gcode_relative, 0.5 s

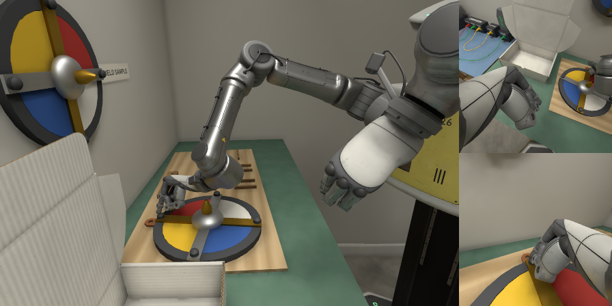R 767 -225 56, 58 0 -82, 42 -86 30, 0, tips 22 48 87, 18 53 135, 6 47 80, -11 44 72. L 486 124 242, -7 -59 -80, -89 -33 32, 0, tips 22 -48 87, 19 -52 135, 6 -47 80, -11 -43 72. Base. Camera 747 447 452, -26 -90 -34, -96 29 -4

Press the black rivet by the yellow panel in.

T1 G91 G1 X-6.7 Y10.7 Z42.4 A-0.6 B0.1 C1.5 S0.0
T1 M100 (index) -0.8 1.5 0.5
T2 G91 G1 X-1.3 Y-0.1 Z0.6
